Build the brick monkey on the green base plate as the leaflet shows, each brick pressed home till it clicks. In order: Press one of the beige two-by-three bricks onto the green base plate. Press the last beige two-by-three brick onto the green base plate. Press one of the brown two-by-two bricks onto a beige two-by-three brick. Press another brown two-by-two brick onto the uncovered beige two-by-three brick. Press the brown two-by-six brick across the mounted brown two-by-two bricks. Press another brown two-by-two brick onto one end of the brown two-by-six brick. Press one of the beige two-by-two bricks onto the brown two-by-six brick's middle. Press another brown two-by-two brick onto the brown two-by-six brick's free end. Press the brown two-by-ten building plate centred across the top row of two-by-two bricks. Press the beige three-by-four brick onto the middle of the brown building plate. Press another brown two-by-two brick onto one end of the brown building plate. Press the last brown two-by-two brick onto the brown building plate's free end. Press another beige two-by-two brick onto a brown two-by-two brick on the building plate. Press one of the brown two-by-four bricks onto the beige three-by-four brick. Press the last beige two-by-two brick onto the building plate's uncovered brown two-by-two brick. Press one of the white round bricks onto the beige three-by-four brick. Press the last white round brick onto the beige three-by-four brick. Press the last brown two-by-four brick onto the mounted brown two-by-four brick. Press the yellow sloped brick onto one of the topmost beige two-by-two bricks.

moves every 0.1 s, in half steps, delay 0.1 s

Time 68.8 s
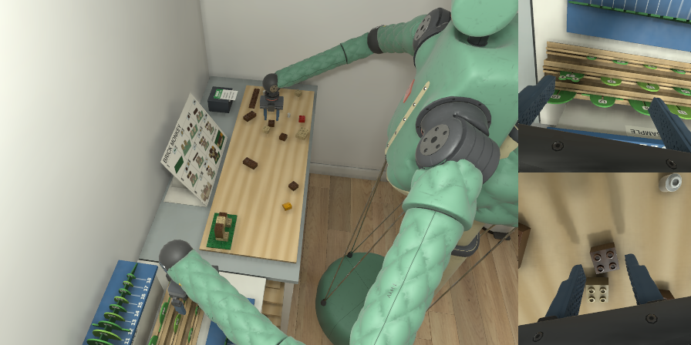C550 R511827612500600500600500490047e629726626 L446775366500600500477500403110e542705284

hold
hold
R501498498
hold
R501498498
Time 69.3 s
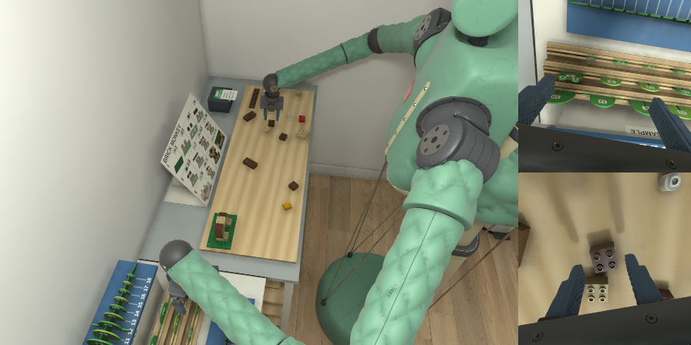C550 R511827611500600500600500490047e629726626 L446775366500600500477500403110e542705284

hold
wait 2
R502512500
R502528500
R502534500
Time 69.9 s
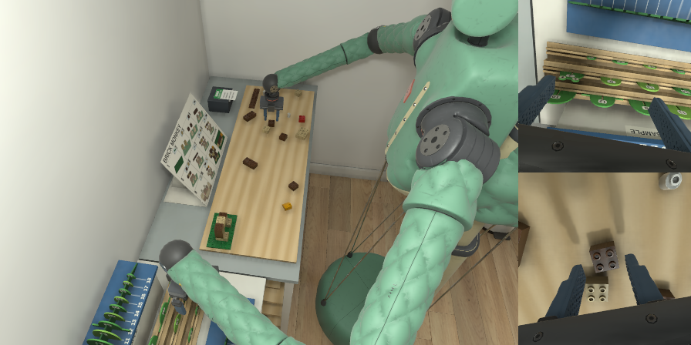C550 R512829611500600500600500490047e629728625 L446775366500600500477500403110e542705284

R502528500
R502514501
R502504500
hold
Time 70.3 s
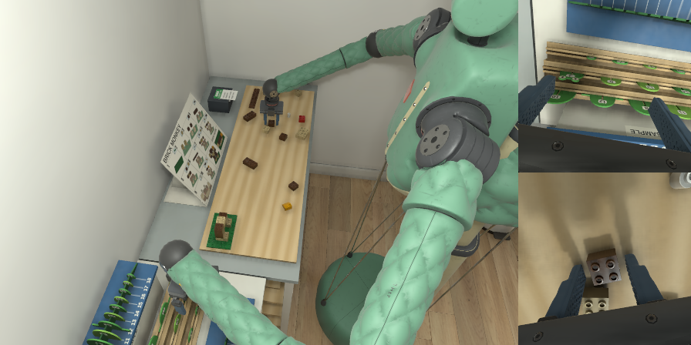C550 R511834611500600500600500490047e628730623 L446775366500600500477500403110e542705284

R502498500500500500460
R502496500500500500460
R502496500500500500460
R502498500500500500467
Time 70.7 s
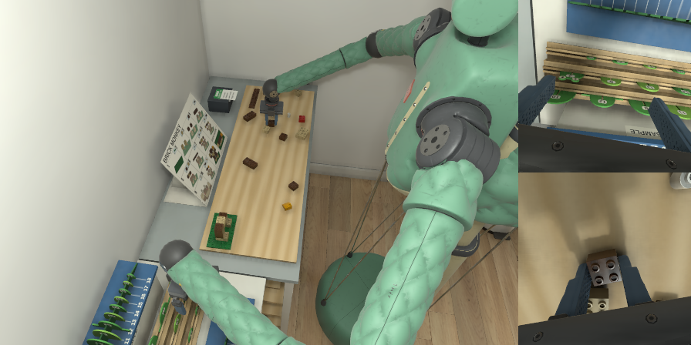C550 R511834611500600500600500490031e628730623 L446775366500600500477500403110e542705284

R502498500
hold
R501482498
R501454496
R494434477
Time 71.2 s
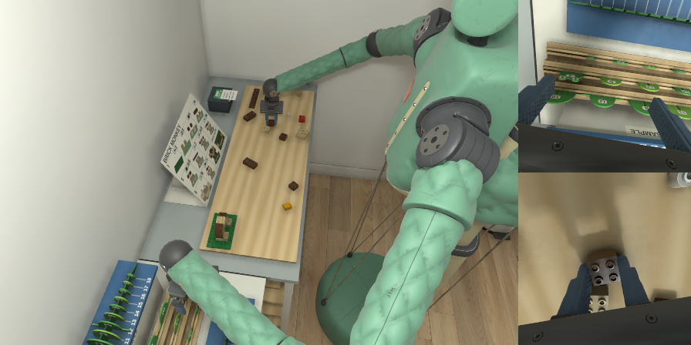C550 R511830610500600500600500490030e629728624 L446775366500600500477500403110e542705284

R483430447
R472442414
R467462399
R465478393500502500500
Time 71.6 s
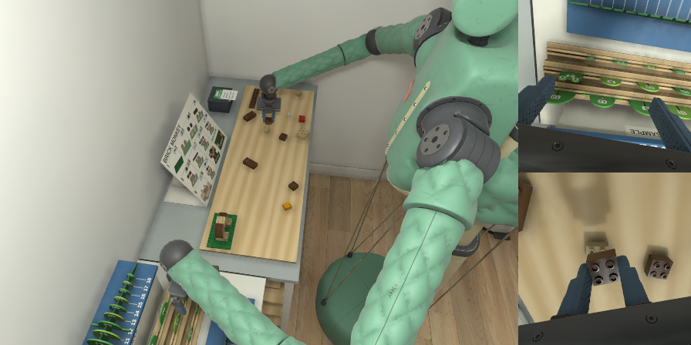C550 R506819595500600500600500490030e625729624 L446775366500600500477500403110e542705284

R465482393
R467482391
R465480393
R467482393
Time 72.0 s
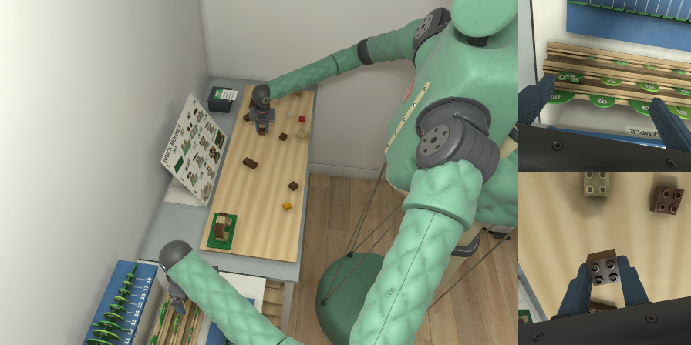C550 R498815572500600500599500489030e615737616 L446775366500600500477500403110e542705284

R468482395
R465482391
R465482393500502500500
R465482391
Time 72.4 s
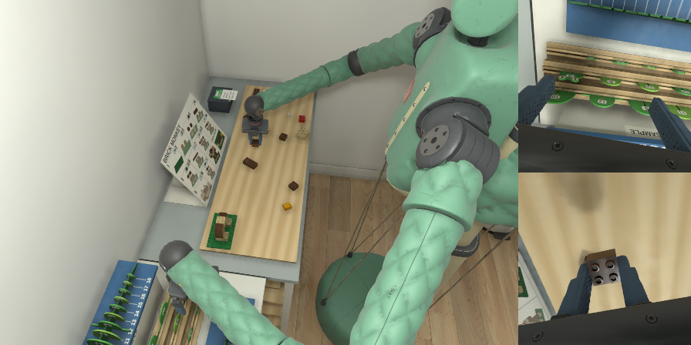C550 R490812550500600500599500489030e603745607 L446775366500600500477500403110e542705284

R465480391
R465482393
R465482391
R467482393498502500500e434532424
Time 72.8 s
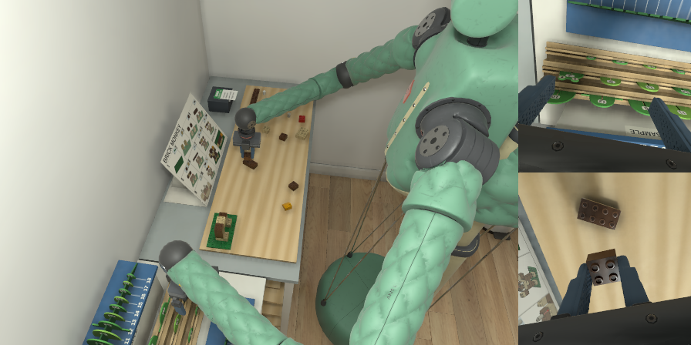C550 R482809527500600500599500488030e590752594 L446775366500600500477500403110e542705284

R465480393e433530420
R465482393
R466482397
R466482395
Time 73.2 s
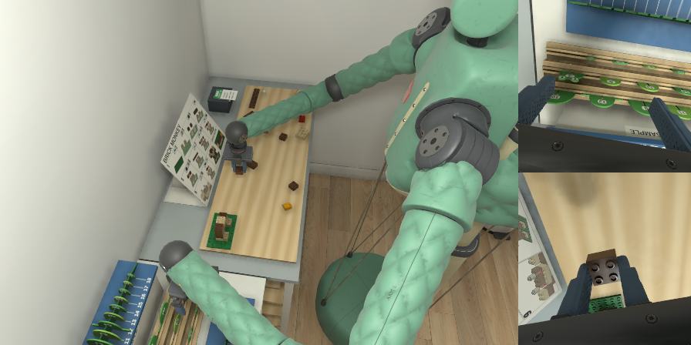C550 R474805505500600500599500488030e577757579 L446775366500600500477500403110e542705284

R467486393
R467488391
R467490393500502502500
R467496393
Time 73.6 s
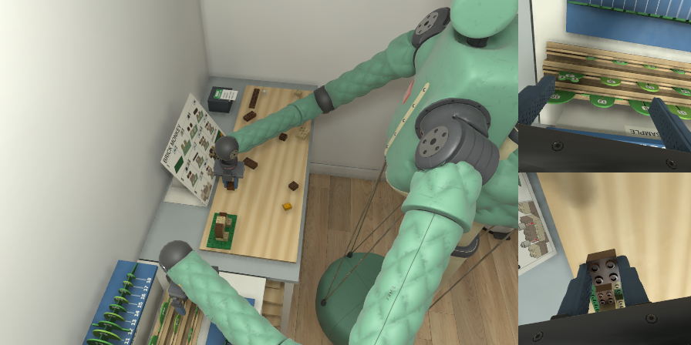C550 R467804482500600500599500487030e565759563 L446775366500600500477500403110e542705284

R466504397
R473518418
R485528450
R494530477
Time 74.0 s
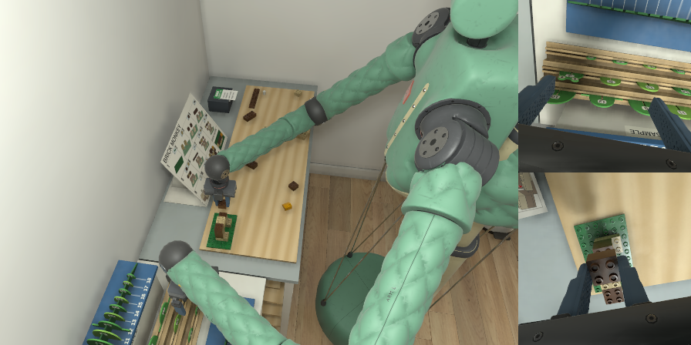C550 R460807465500600500599500487030e557759548 L446775366500600500477500403110e542705284

R499522496
R502512500
hold
hold
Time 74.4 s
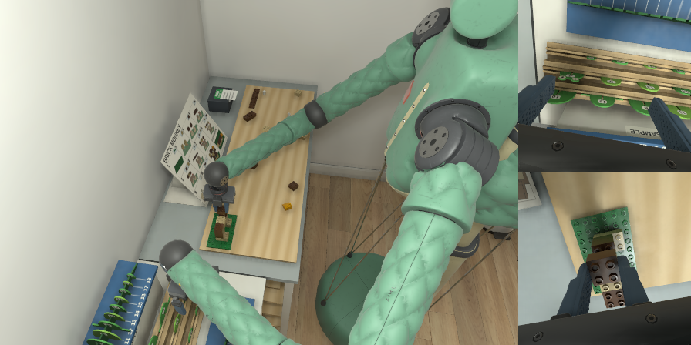C550 R460811464500600500599500487030e557760547 L446775366500600500477500403110e542705284

hold
R502514500
R502528500
R502526500
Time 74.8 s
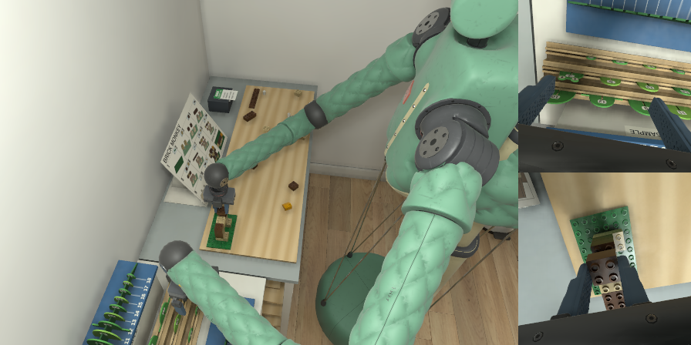C550 R460814463500600500599500487031e557761546 L446775366500600500477500403110e542705284

R500514500
R502508500
R502508501
R502512501
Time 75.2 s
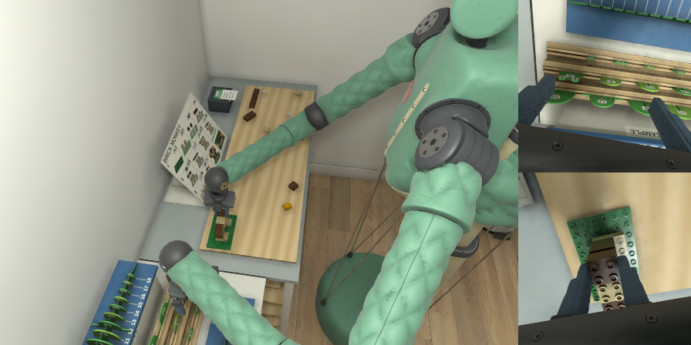C550 R460817463500600500599500487030e558761545 L446775366500600500477500403110e542705284

R502516501
R502516501
hold
hold
